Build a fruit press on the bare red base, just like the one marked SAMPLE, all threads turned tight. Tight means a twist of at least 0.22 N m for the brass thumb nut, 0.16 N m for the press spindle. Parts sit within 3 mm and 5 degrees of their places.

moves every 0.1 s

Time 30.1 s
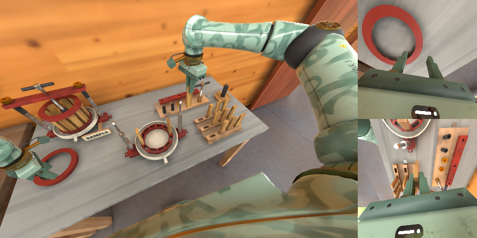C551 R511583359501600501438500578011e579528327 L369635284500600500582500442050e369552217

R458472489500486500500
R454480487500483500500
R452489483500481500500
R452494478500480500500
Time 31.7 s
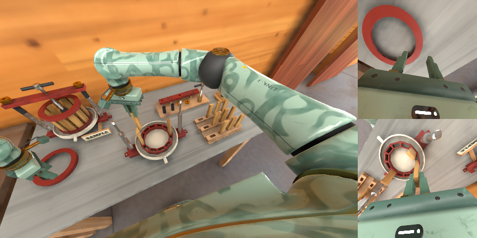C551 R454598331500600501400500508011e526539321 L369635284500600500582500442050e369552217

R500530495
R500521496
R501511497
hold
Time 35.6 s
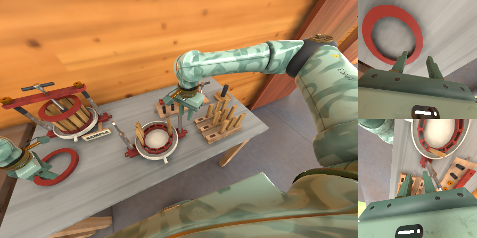C551 R511597332499600501420499559028e581534326 L369635284500600500582500442050e370552217

R554501510499515499500
R554501512500515499500
R553502512500515499500
R553503512499515499500
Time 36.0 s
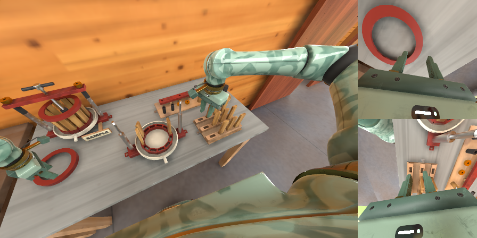C551 R533597337500600501434499576028e601535318 L369635284500600500582500442050e369552217

R552508511499515499500
R550515509500514499500
R544521507500512499500
R537524505500510500500
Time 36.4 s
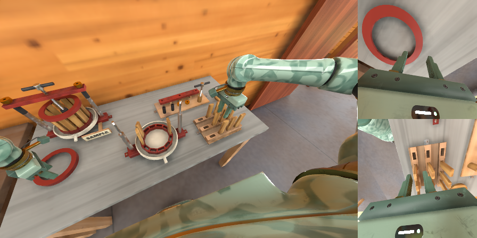C551 R552604341500600500450500587028e615538307 L369635284500600500582500442050e369552217

R527522503500508500500
R520517501501506499500
R512511500
R505504500500501500500
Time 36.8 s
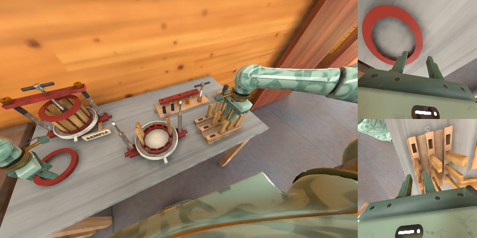C551 R560611342500600501457500590028e619540302 L369635284500600500582500442050e369552217

R501500500
hold
hold
R500508500
R500516500
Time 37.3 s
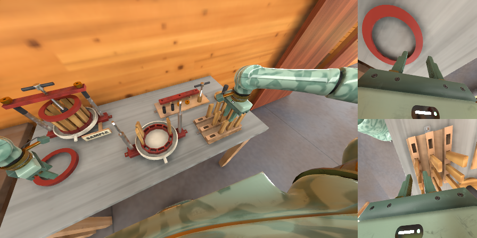C551 R560612342500600500457500590028e619541302 L369635285500600500582500442050e369552218

R500522500
R500524500
R501521499
R501516499
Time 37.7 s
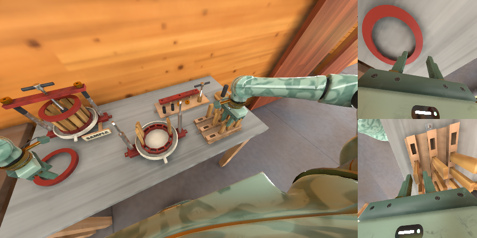C551 R560622342500600500457500590028e618544304 L369635284500600500582500442050e369552217

R500508500
hold
hold
R500499499500501500472
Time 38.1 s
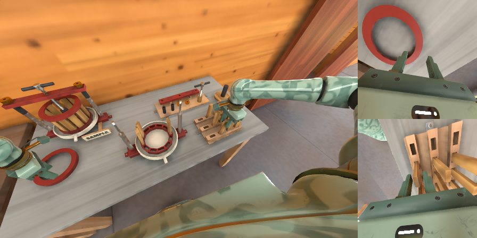C551 R560624342500600500457500590028e617545304 L369635284500600500582500442050e369552217

hold
hold
hold
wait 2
R500490500
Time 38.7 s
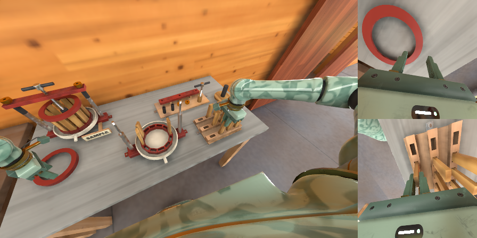C551 R560624342500600500458500591011e617545304 L369635284500600500582500442050e369552217

R500479500
R500470500
R498465499500499500500e504486497
R491464498
